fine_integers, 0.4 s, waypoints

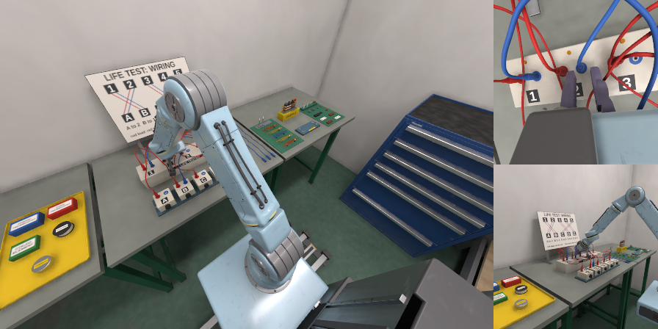R 659 105 959, 65 -1 -76, -1 -100 0, 21. Base. Camera 3 137 1497, 54 -40 -74, -60 -80 0
65894,10503,95867,29403,-88,10912,2066,0,0,0

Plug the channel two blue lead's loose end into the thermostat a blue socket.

65272,9191,109351,29015,751,10596,2068,2,-16,0
